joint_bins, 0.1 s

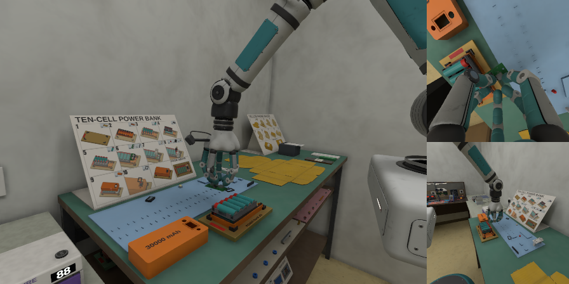R joints 1 22 117 5 41 85, 527 8 93, 0 6 -100, 0 -100 -6, 16, tips 0 -18 143, 23 -6 146, 9 12 143, -8 11 142, -24 -6 146. Torso joints 647. Base. Camera 221 526 305, 53 -83 -16, -84 -54 3

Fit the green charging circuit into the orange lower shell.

134 121 139 125 125 130 25 128 128 128 128 128 128 128 128 128 128 128 128 128 128 128 128 128 128 128
